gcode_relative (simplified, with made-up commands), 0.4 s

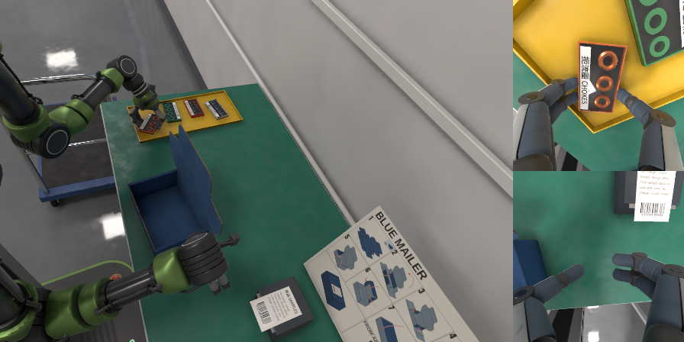R 410 -232 136, 25 -13 -96, 1 -99 13, 36, tips 0 -27 129, 12 26 131, -12 26 131. L 433 444 20, 0 0 -100, 79 -61 0, 51, tips 0 34 145, 12 -35 146, -12 -35 146. Base. Camera 251 -494 913, 40 50 -76, 88 -45 16

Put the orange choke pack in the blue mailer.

T1 G91 G1 X0.3 Y0.4 Z0.0 A0.0 B0.0 C0.0 S35.9
T2 G91 G1 X8.5 Y-6.3 Z50.7 A1.5 B-0.8 C-2.0 S36.4
T2 M100 (thumb) 0.0 -2.1 -0.6
T2 M100 (index) 0.0 2.4 -0.4
T2 M100 (middle) 0.0 3.4 -0.4
